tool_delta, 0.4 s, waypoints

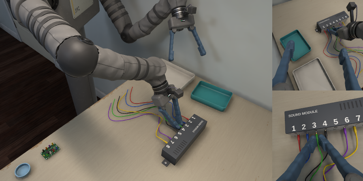R 168 698 539, 42 83 -37, -66 0 -75, 4. L 211 507 748, 18 73 -66, -98 5 -21, 124. Camera 718, 0 69 73, 100 0 0

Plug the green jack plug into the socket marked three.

R509501506499500501496 L500500500
